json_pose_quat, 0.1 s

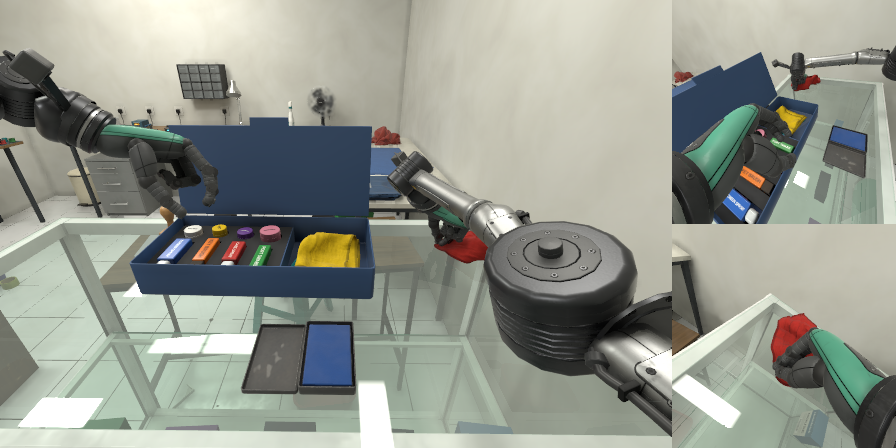R 726 -238 16, 23 -3 -97, 16 -98 7, 0, tips 16 44 124, 24 49 125, 6 47 124, -10 40 60, -21 40 54. L 530 204 192, -27 -44 -86, -69 71 -15, 26, tips 15 -26 124, 24 -67 125, 7 -67 125, -10 -40 66, -21 -39 59. Base. Head 0 23. Camera 129 0 367, 89 0 -46, 0 -100 0
{"right": {"position": [0.726, -0.238, 0.016], "rotation": [0.026, 0.989, 0.085, 0.115], "gripper": 0.000, "thumb": [0.016, 0.044, 0.124], "index": [0.024, 0.049, 0.125], "middle": [0.006, 0.047, 0.124], "ring": [-0.010, 0.040, 0.060], "little": [-0.021, 0.040, 0.054]}, "left": {"position": [0.530, 0.204, 0.192], "rotation": [0.209, 0.345, -0.900, 0.161], "gripper": 0.026, "thumb": [0.015, -0.026, 0.124], "index": [0.024, -0.067, 0.125], "middle": [0.007, -0.067, 0.125], "ring": [-0.010, -0.040, 0.066], "little": [-0.021, -0.039, 0.059]}, "base": [0.000, 0.000, 0.000], "head": [-0.002, 0.402]}

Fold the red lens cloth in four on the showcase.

{"right": {"position": [0.726, -0.238, 0.023], "rotation": [0.025, 0.989, 0.086, 0.115], "thumb": [0.016, 0.044, 0.122], "index": [0.024, 0.055, 0.126], "middle": [0.007, 0.053, 0.124], "ring": [-0.010, 0.040, 0.062], "little": [-0.020, 0.040, 0.056]}, "left": {"position": [0.531, 0.204, 0.192], "index": [0.024, -0.068, 0.125]}}
